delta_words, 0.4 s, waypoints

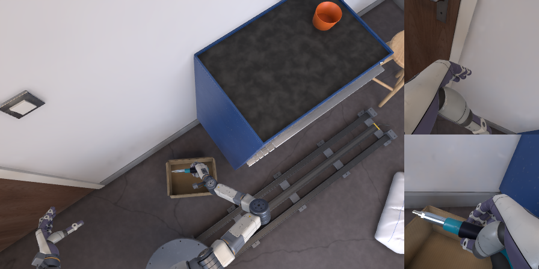R -54 1678 189, -49 87 6, -12 -13 98, 25, tips 15 26 124, 20 67 126, 4 65 125, -12 61 122, -27 60 109. L -465 944 -56, 36 62 70, 93 -13 -36, 96, tips 15 12 123, 21 -106 124, 4 -106 125, -13 -107 122, -28 -104 102. Base. Camera 1924, 0 97 24, 100 0 0

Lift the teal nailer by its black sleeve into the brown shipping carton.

R left 5 down 132 near 1 tipnear 6 ccw 3 tipright 9 close 14t504531488i500479492m501491496r500499500l499500500 L right 0 B500500500
